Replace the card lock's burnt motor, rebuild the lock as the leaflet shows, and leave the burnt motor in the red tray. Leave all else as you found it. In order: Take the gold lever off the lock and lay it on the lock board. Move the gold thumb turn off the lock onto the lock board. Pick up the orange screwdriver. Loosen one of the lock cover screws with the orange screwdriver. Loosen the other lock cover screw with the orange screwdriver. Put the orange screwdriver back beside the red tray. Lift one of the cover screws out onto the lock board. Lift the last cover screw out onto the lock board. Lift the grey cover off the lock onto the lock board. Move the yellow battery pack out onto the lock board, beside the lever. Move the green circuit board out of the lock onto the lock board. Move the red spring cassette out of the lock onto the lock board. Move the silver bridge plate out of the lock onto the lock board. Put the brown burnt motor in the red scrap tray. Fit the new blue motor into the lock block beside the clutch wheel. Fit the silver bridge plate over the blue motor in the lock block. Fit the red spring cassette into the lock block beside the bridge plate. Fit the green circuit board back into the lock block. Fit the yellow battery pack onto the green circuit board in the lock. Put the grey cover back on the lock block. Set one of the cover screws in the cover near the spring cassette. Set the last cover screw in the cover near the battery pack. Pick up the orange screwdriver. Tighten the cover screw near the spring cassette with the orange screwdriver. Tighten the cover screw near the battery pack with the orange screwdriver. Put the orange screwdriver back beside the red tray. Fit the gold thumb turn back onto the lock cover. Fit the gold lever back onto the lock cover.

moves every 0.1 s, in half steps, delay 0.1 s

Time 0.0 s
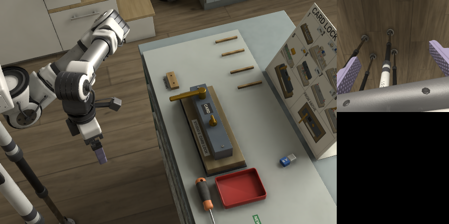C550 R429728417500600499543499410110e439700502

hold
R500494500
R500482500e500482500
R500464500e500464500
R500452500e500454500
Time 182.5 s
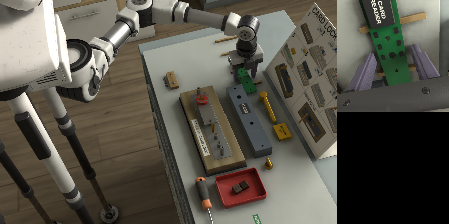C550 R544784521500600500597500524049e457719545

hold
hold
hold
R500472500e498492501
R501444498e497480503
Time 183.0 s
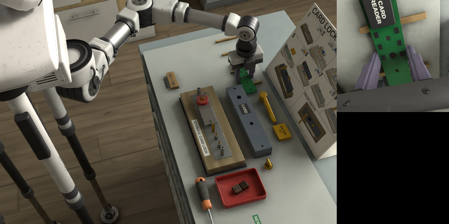C550 R544782521500600500597500524042e457719545

R493424488
R485424471
R472444444
R460470420
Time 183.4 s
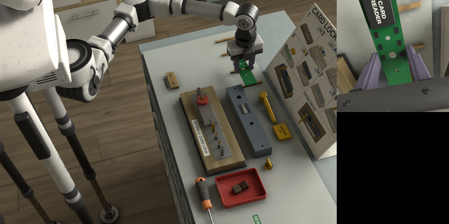C550 R541767515500600500597500524042e456711546

R453482410
R451484409
R453484410
R453484408
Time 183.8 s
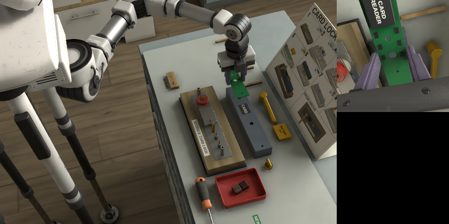C550 R531764496500600500597500524042e456709546

R453484408
R453486408
R453486408
R454488410
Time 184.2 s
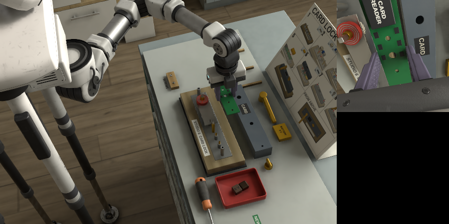C550 R521761476500600500597500524042e460706543

R457496417
R461508425
R471514442
R480514459
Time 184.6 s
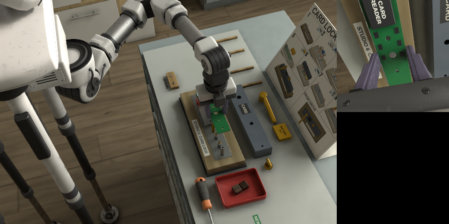C550 R513761461500600501597500524042e466704539

R489508478
R496502493
hold
hold
hold
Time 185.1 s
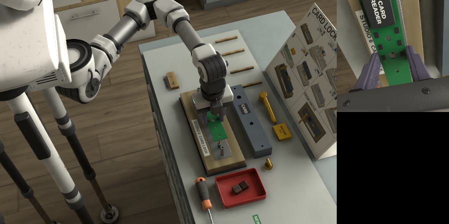C550 R511763457500600500597500524042e469705537

R500502500500502500500
R499506502
R499508502
R500510500
R501510498
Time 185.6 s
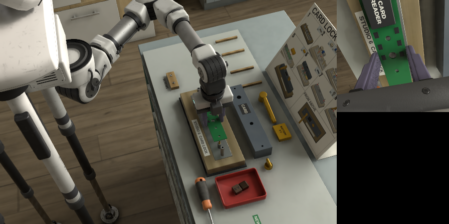C550 R511764458500600500597500523042e469706537

R500512500
R500512500
R500510500
R500510500
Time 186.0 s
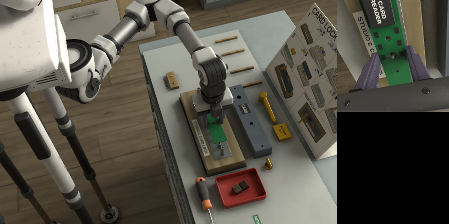C550 R511766457500600500597500523042e469706537

R500510500
R500510500
R500510500
R500510500
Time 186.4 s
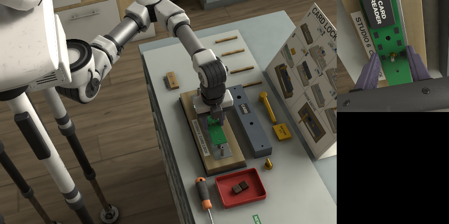C550 R512769457500600500597500523042e469708537

R500510500
R500512500
R498512499
R498510499e499510502
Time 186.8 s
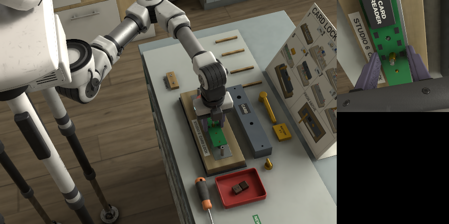C550 R512771457500600500597500523042e469709537

R500508500e499510502
R500506500e499506502
Re499504502
R500500500
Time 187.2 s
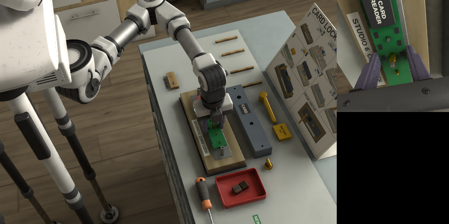C550 R511772457500600500597500523042e469710537

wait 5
R500500500500500500515
hold
hold
hold
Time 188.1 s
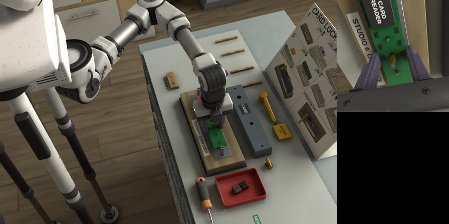C550 R511772457500600500597500523042e469710537

hold
hold
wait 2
R500472500
R506444502
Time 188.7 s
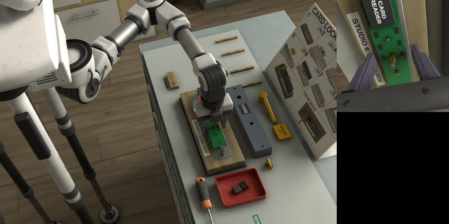C550 R511772457500600500597500523057e469710537

R532444503
R560462500
R583492500502500501500
R594516499
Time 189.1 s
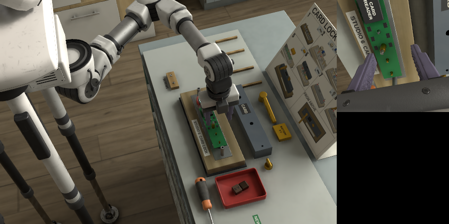C550 R520761458500600500597500523057e473705533

R596528500
R598530500
R598530500
R598532500
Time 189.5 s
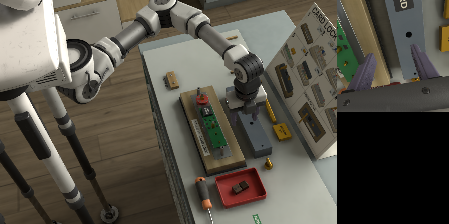C550 R541767458499600500597501523057e483709524

R595532502
R593530501
R583526500
R566522500
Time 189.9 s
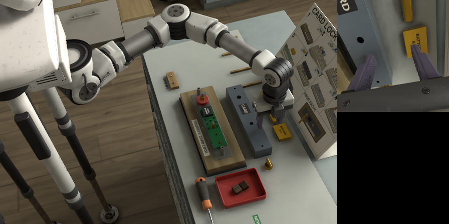C550 R560773458499600500597501523057e491713513

R537512500
R512504501
hold
hold
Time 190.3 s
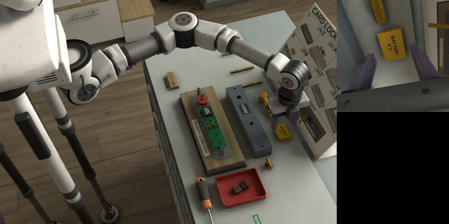C550 R567775458499600500597501523057e493714510

R500518500501500498500
R499534498
R498542499
R500538500
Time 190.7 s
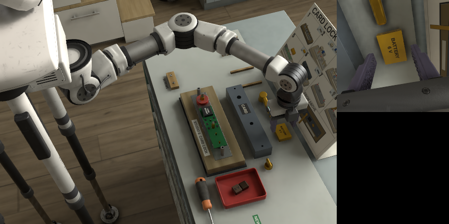C550 R567780458500600500597500523057e493716510

R500528500
R501518498
R500508500
hold
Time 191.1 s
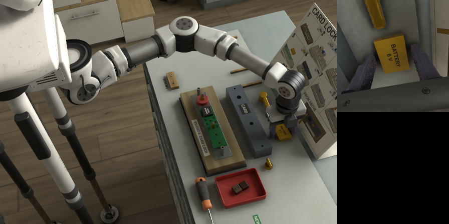C550 R567785458500600500597500523057e493718510

R499500502500500500476
R500500500
hold
hold
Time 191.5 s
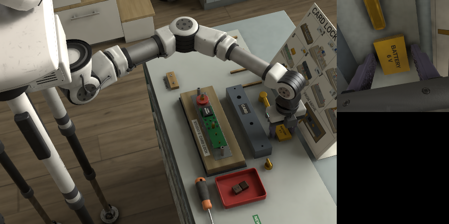C550 R567785458500600500597500523046e493718510

hold
hold
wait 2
R500468500
R500436500
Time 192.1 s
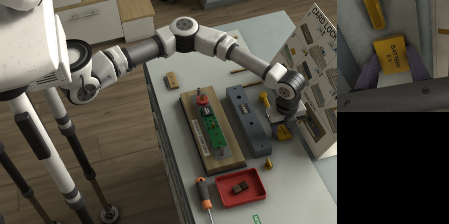C550 R567785458500600500597500523042e493717510

R492410498
R479408494
R444436486e479474531
R408474480e468488547
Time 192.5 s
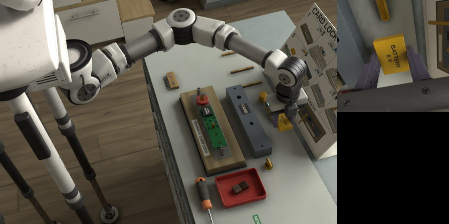C550 R563767457501600500597499523042e491709514

R391496476e463492552
R389500475e467492543
R389500475e468498541
R389500475e472498534
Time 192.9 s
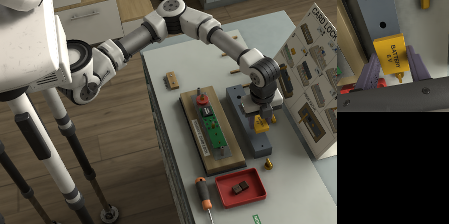C550 R541765452501600501597499523042e484707524

R392500476
R402502479499498502500
R424506483
R447508487
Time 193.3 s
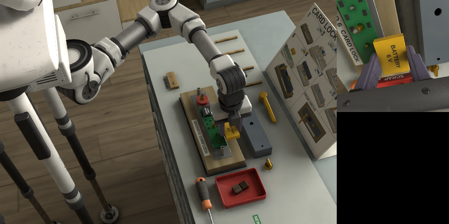C550 R521765448501600501597499523042e480706528

R471506492
hold
hold
hold
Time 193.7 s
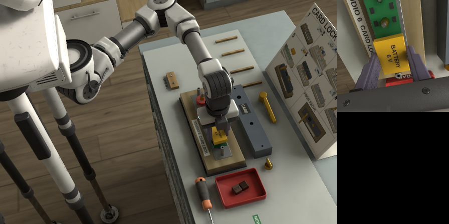C550 R514766446500600501597499524042e479707529

R500504500
R500508500
R500510500498500501500
R500510500
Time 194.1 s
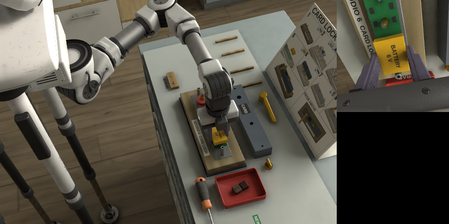C550 R514767446500600501597500524042e479707529

R500512500500500500500
R500514500
R500518500
R500518500
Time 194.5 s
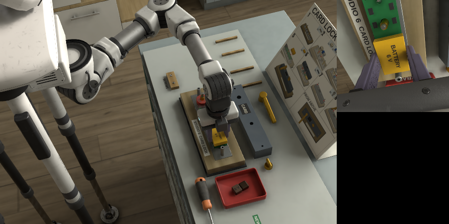C550 R514769446500600500597500524042e479708529

R500518500
R500510500
R500504500
R500498500
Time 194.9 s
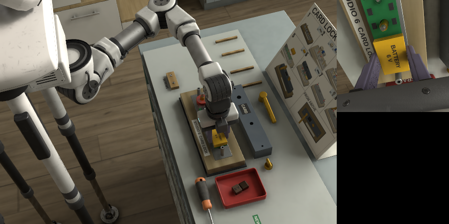C550 R514770446500600501597500524042e479708529

hold
hold
R500498500498500499515
R500500500
R500500500500500500500
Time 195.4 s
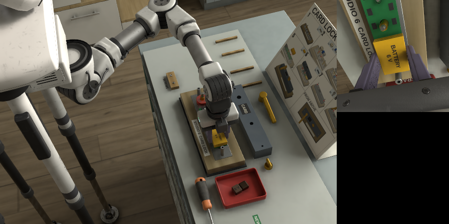C550 R514770446500600500597500524042e479708529

hold
hold
hold
hold
R503474503
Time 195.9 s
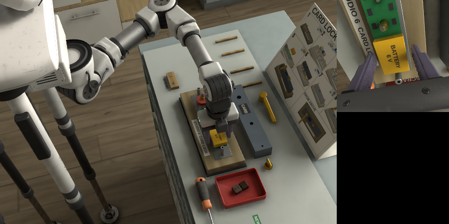C550 R514770446500600500597500524057e479708529

R510450509500500500507
R533454530
R556476551500500500513
R568500563
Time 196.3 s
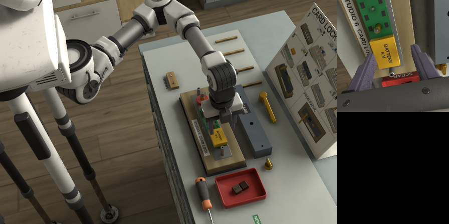C550 R521762452500600500597500524065e476705531

R567516564500502500508
R566530562
R564534560
R554532551
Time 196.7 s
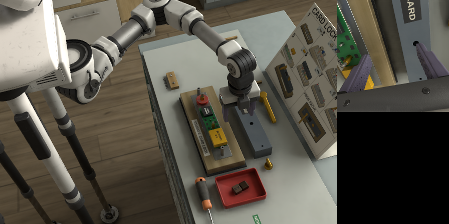C550 R533766464500600500597500523073e475707533

R543526541
R525516522
hold
R500500500
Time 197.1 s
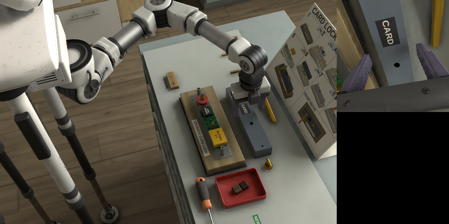C550 R541771471500600500597500523073e475710533

hold
hold
hold
R501520498
R499542498
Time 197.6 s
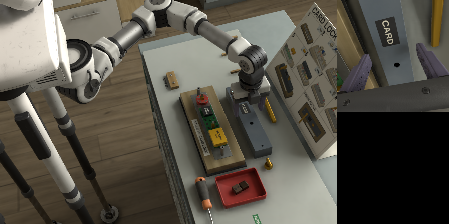C550 R541770471500600500597500523073e475710533

R499552498e502536501
R501546498e499534502
R500534500e499518502
R500522500
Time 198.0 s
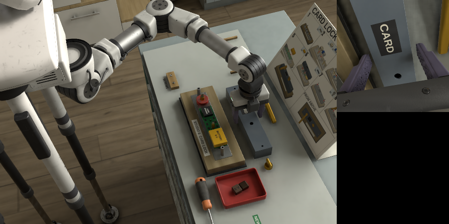C550 R541781470500600500597500523073e475717533

hold
hold
R500500500500500500474
hold
hold
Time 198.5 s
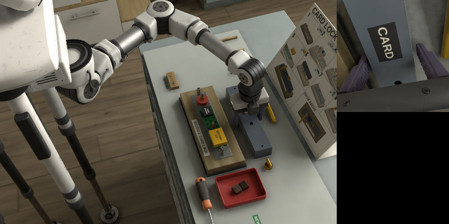C550 R541783471500600500597500523073e475717533

hold
hold
hold
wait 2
R500472500
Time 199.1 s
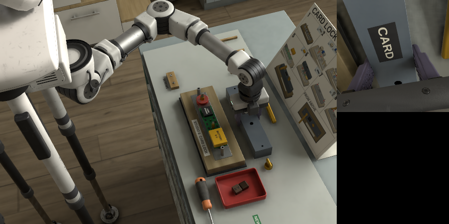C550 R541783471500600500597500523056e475717533

R500442500
R496416499
R484408498
R456420494
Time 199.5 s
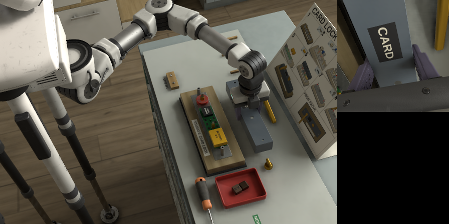C550 R540770470500600500597500523056e474709533

R426438490
R410452487
R408456487
R406464486498498501500
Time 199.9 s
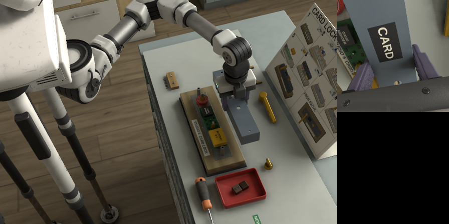C550 R524757468501600500597499523056e466702539

R413480486e462496525
R442520492
R476558495
R494564498
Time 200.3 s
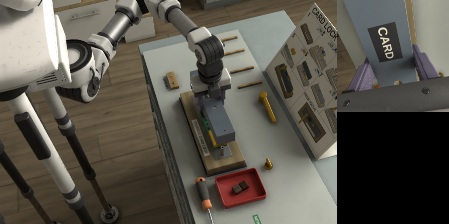C550 R510758466500600499597500524056e461705542

R501548498500502500500
R498522499
hold
R500498500
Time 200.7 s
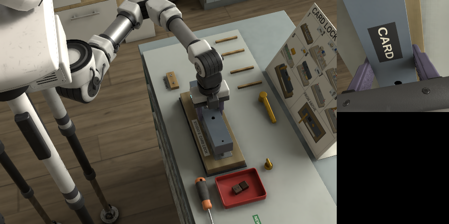C550 R510766466500600500597500523056e461708543

hold
hold
R500502500
R500504500
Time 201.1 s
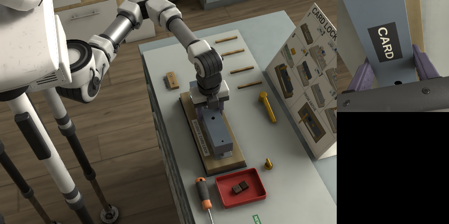C550 R510766466500600500597500523056e461708543

R500506500
R500508500
R500508500
R500508500502498501500
